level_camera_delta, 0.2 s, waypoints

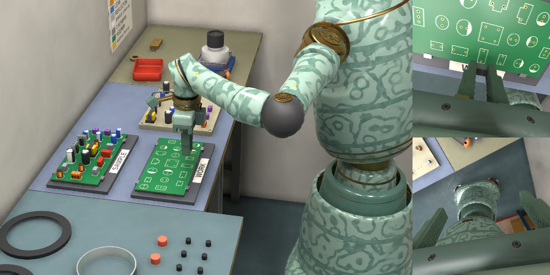R 173 652 2010, 0 100 0, 39 0 92, 110. L -40 895 1472, 0 100 0, 19 0 98, 16. Base. Camera 953, 0 51 86, 100 -1 0

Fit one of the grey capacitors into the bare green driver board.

R500499501500500500500 L486512422499499501484 B500500500
